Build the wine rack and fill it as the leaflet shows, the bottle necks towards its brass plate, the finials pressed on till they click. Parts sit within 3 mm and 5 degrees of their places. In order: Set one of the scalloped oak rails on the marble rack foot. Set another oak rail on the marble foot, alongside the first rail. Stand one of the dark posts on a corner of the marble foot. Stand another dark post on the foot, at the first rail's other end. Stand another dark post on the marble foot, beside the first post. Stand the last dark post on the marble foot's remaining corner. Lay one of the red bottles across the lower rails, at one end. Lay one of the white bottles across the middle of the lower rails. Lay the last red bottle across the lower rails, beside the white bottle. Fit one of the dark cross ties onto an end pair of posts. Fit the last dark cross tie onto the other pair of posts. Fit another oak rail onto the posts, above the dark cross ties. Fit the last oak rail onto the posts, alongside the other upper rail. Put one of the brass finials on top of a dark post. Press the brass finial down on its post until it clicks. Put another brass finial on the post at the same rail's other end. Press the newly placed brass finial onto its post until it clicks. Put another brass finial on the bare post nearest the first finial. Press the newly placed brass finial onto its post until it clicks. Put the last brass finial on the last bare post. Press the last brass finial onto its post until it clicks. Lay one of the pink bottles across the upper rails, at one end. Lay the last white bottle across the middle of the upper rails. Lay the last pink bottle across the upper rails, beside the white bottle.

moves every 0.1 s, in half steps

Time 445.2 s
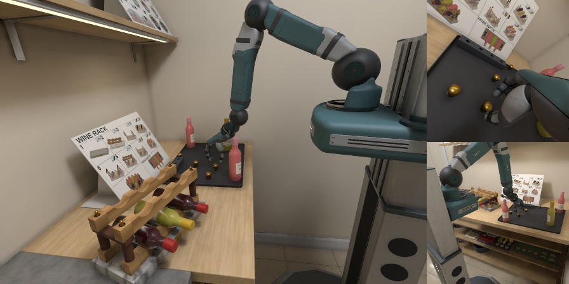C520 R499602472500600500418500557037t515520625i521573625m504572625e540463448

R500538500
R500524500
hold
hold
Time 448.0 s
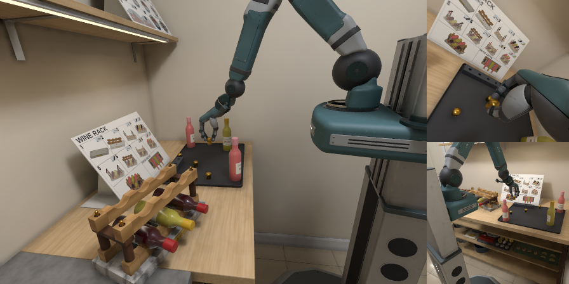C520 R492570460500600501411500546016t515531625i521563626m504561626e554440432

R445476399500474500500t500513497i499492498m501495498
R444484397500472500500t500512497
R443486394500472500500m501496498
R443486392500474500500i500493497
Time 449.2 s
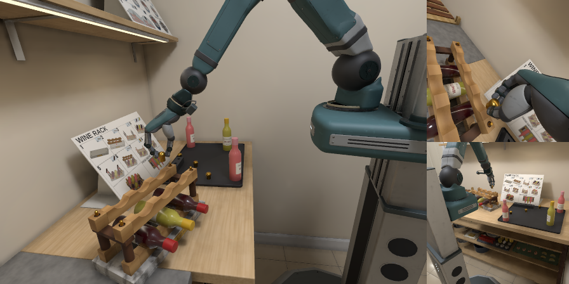C520 R457560397500600502400501493017t515531625i521563625m504562626e545442405

R447486393500480500500
R446486395500480502500
R446486395500482502500
R446486395500484502500
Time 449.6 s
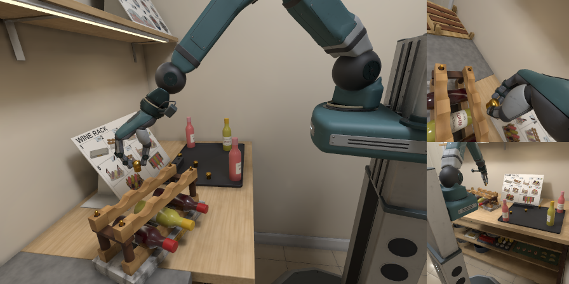C520 R446557375500600503402500479016t515531625i521563625m504562626e540447397

R446484395500484500500
R446484395500484500500
R449498402500486502500
R455520412500488502500
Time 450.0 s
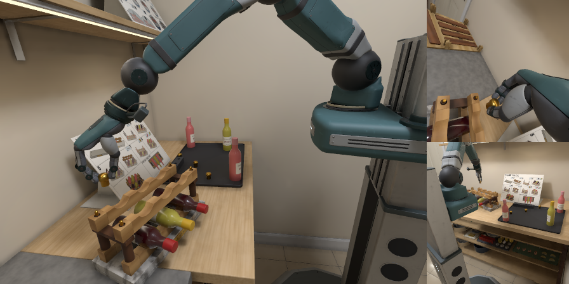C520 R434556355500600503405501468016t515531625i521563625m504562626e534456388

R467540436500492502500
R484552467500496502500
R498544491
R502522499
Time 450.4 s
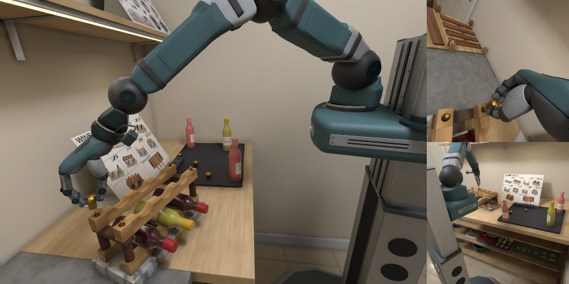C520 R431565348499600503406500466016t515531625i521563625m504562626e529466384

hold
hold
hold
R500508502498502501500
R499516504496504501500
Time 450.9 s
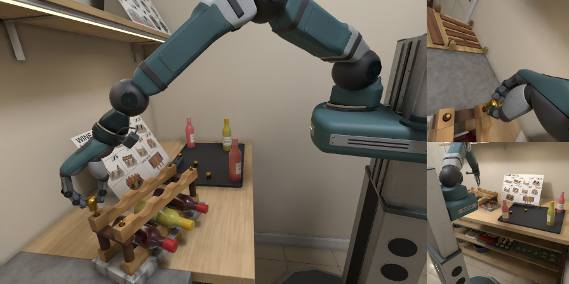C520 R431566348499600502406499466016t515531625i521563625m504562626e529467384

R499520504498504500500
R500516502
hold
hold
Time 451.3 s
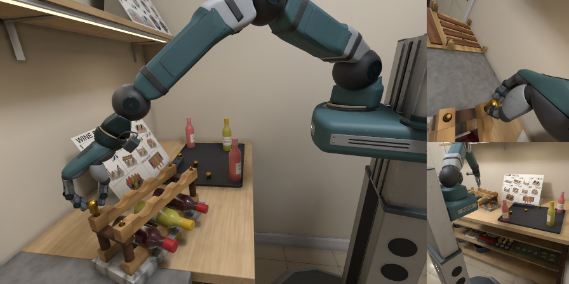C520 R431567348498600501405499468016t515531625i521563625m504561625e528468384

R500502500t501516495i500490497
R502490500
R500488500
hold
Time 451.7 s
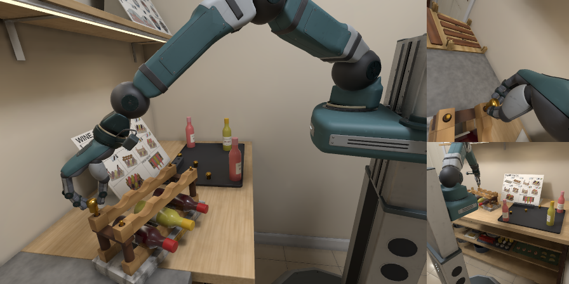C520 R431566348499600501405499468016t515531625i521563625m504562626e529467384

hold
hold
R501506502500502500500
R505514505498502500500
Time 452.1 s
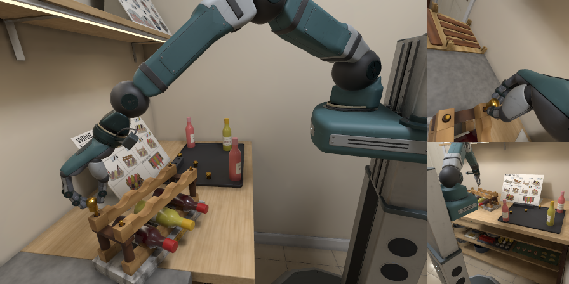C520 R431566349499600501405499468016t515531625i521563625m504562626e529467384

R505516505
R501514502
R500510500
hold
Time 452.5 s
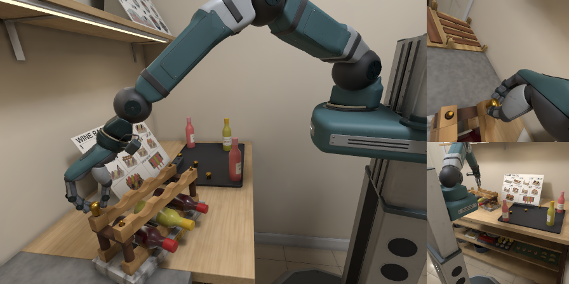C520 R431569349499600501405499469016t515531625i521563625m504562626e528468384

hold
hold
Rt501508498i500495499m500497499
Rt500499500i500499500m500499500
Rt500498500i500502500m500502500
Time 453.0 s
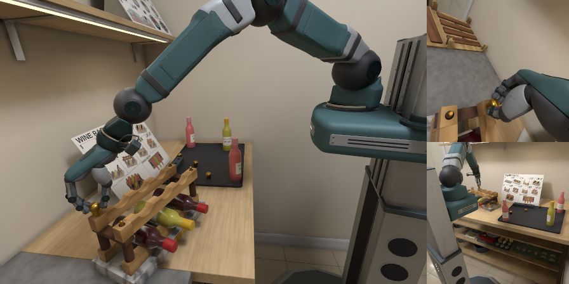C520 R431569349499600501405499469018t515530625i522563626m504562626e528468384

Rt500496500i500504500m500504500
Rt500494500i500507500m500508500
hold
Rt500497500i499502500m500504500
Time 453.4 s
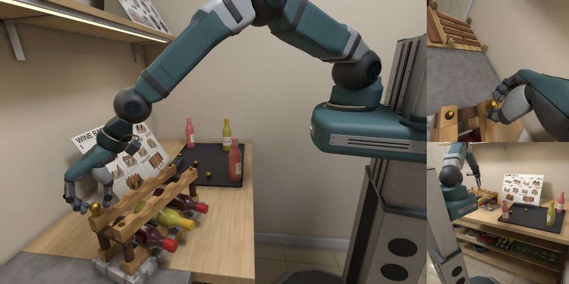C520 R431569349499600501405499469030t515524625i522570626m504569626e528468384

hold
Rt500501500
hold
R500494500m500499500
R500482500
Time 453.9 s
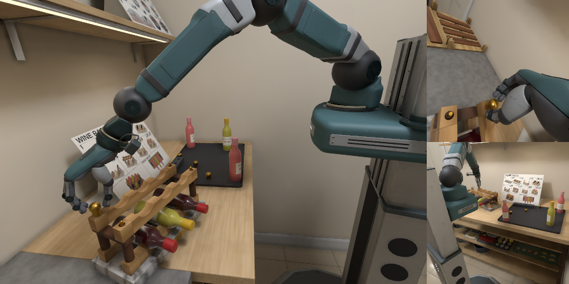C520 R431569349499600501405499469030t515524625i521569625m504570626e528468384

R502476500
R502476499499502498500
R502484499
hold
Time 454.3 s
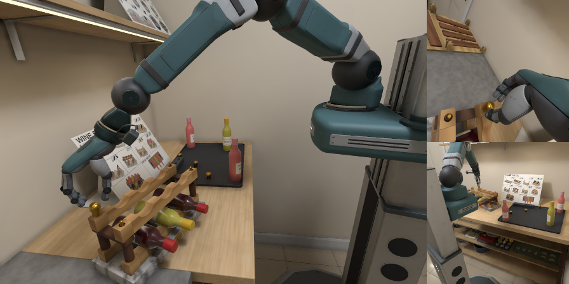C520 R432565349500600500405500470030t515524625i521569625m504569626e529465384

R500498500
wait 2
Rt500507500i500495500m500494500
hold
Rt500506500i500494500m500494500
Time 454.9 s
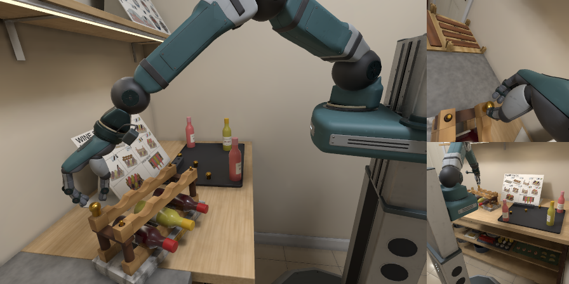C520 R432564349500600500405500470020t515530625i521565626m504564626e529465384

Rt500506500i500494500m500493500
Rt500506500i500494500m500494500
Rt500506500i500494500m500493500
Rt500506499i500494499m500493499
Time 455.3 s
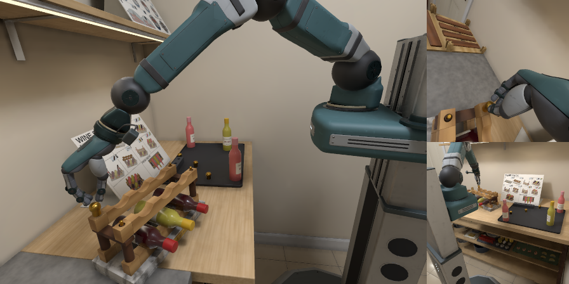C520 R432564349500600500405500469006t515537625i521558626m504556626e529465384

Rt500506499i500494499m500493499
Rt500506500i500495500
Rt500504500i500496500
Rt500501500i500498500
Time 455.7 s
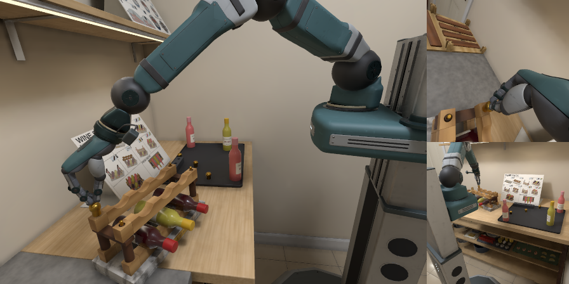C520 R432564349500600500405500469000t515542624i521553625m504550625e529465384

Rt501507497i500495498m501497499
Rt501509497i500494498
Rt501510497
R500504500t500503499i500498499m500499500
R500510500t500503499
R500516500
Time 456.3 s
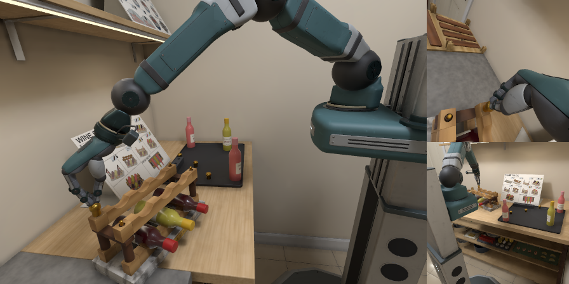C520 R432565349500600500405500469000t515543624i521553625m504549625e529466384

R502520500
R502526500t501508497i499495498
R502532500t502517493i499489496m500497499
R502534500t501515494i499491496
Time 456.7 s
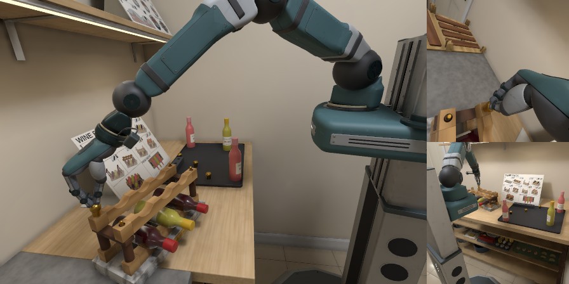C520 R431566349499600500405499469000t515542624i521553625m504548624e529467384

Rt501510497i499494498m500499500
Rt500506498i499496498
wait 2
R502504500
R503474503
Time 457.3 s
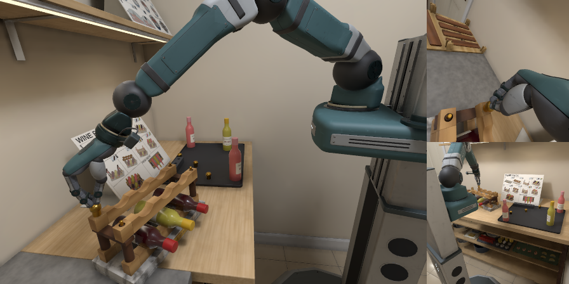C520 R432566349500600500405500469000t515543624i521554625m504548624e529466384

R509440515500502500500
R522418535500504502500t501507498i499495499m500500499
R539442564500508500500t501508497i499494498m500499499
R550480585500512498500t501509497
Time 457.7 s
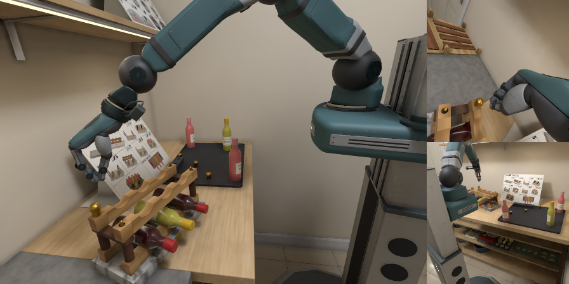C520 R436553356499600500404499472000t515544624i521553625m504549624e535455388

R554502594500514498500t501510496i500493497m500498499
R558504597500514500500t501511496i500493497m500497499
R557504599500514500500i499492497
R557504599500516498500t501509497i499494498m501498499
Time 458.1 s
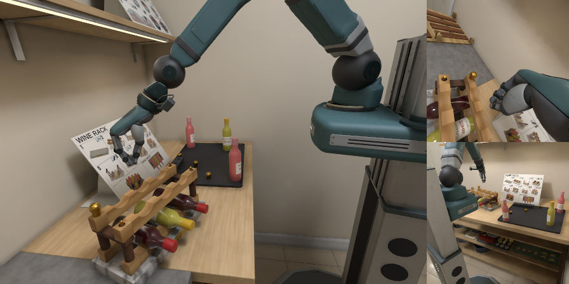C520 R448554375499600500402499482000t515544624i521553625m504549625e543445396

R557506599500516498500t500501499i500498499m501500500
R557506599500516498500i500498499
R557506599500518498500
R557506601500518498500
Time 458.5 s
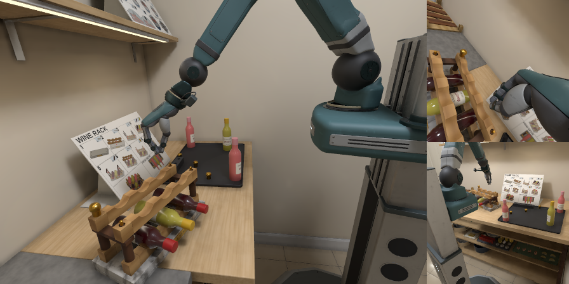C520 R461555395500600500400500495000t515543624i521553625m505549625e550438404

R557506601500520498500
R557504601500520500500
R557504601500522500500
R557504601500522498500
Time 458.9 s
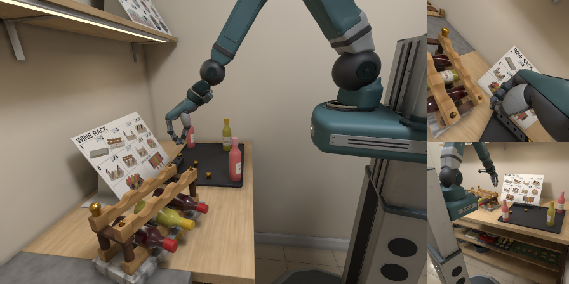C520 R473556415499600500401499510000t515543624i521553625m505549625e556434411

R557506601500524498500
R557506601500524498500
R558506604502524500500
R558506604502526500500
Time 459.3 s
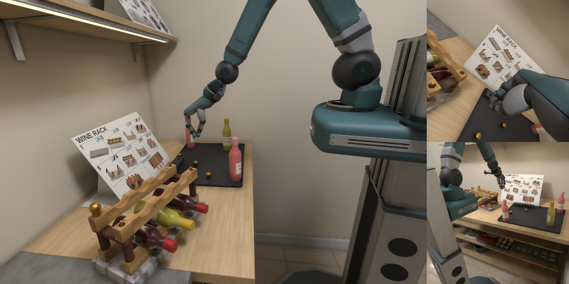C520 R485557435500600500404500527000t515543624i521553625m505549625e561432418

R557504601500526498500
R554504596500526498500
R545504582502520499500
R534504562502516500500
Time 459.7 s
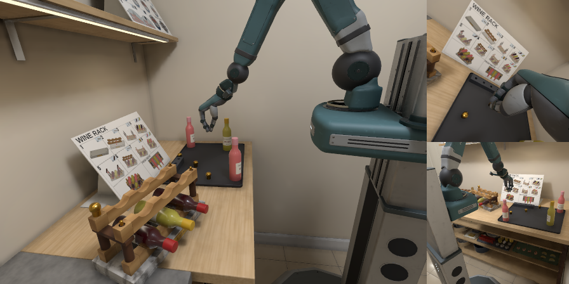C520 R495558453500600500410500544000t515543624i521553625m505549625e565431424

R520502536
hold
hold
hold
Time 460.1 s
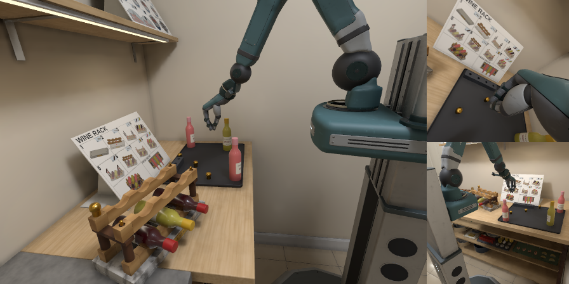C520 R498558457500600500412500547000t515543624i521553625m505549625e566431425

hold
hold
B500500503
B500500513
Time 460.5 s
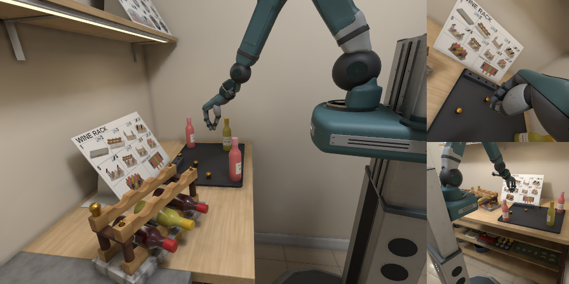C520 R498558457500600500412500547000t515543624i521553625m505549625e566431425

B500500527
Rt501504500 B500500541
R500500498 B500500553
B500500563
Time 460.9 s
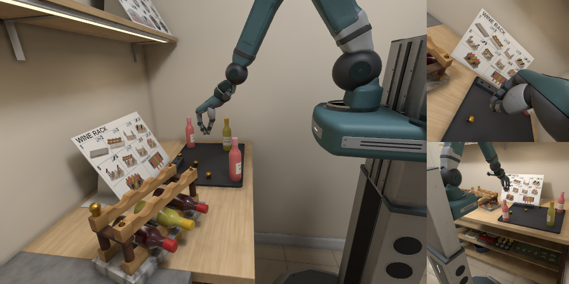C520 R491558442500600500406500535000t515543624i521553625m505549625e564431420

R500500498t500503499 B500500570
B500500575
B500500577
B500500577
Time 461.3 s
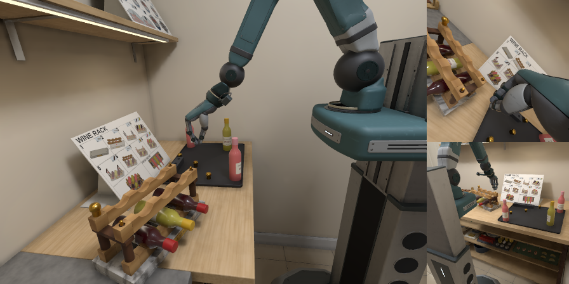C520 R485558414500600500401500514000t515543624i521553625m505550625e561431408

B500500573
B500500566
B500500557
B500500547
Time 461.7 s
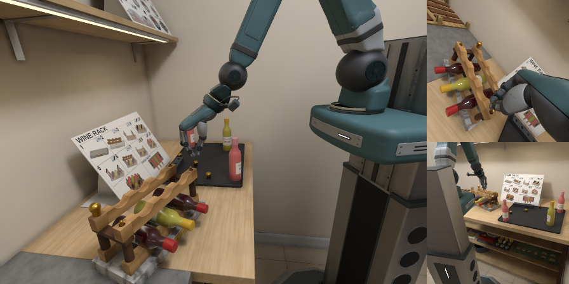C520 R485558390500600500400500495000t515543624i521553625m505550625e560431398

B500500534
R500500502 B500500520
hold
hold
